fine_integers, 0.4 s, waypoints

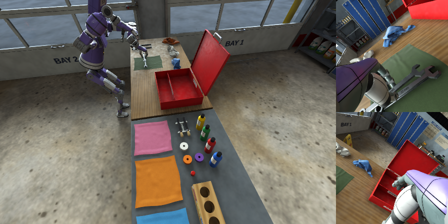R 409 -413 1266, 0 0 -100, 100 0 0, 96, tips 15 -12 123, 21 106 124, 4 106 125, -13 107 122. L 471 -44 920, -1 0 -100, -100 3 1, 7, tips 16 -37 123, 21 -59 125, 4 -58 124, -13 -57 121. Base. Camera 578 -1569 1734, 6 64 -76, 99 -12 -2
40942,-41313,126566,22217,22197,-10,9600,1494,-1205,12306,2111,10566,12423,395,10634,12532,-1254,10670,12162,47141,-4400,91968,21866,-22510,-64,686,1583,-3660,12311,2072,-5853,12480,382,-5841,12393,-1287,-5663,12118,0,0,0

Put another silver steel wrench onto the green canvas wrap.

40950,-41337,126520,22224,22203,1,9600,1492,-1200,12307,2112,10562,12425,393,10631,12533,-1256,10666,12164,47367,-6906,90652,21856,-22529,2,0,1692,-5181,11788,2020,-4799,12159,408,-5639,12293,-1240,-5396,12017,2,1,5
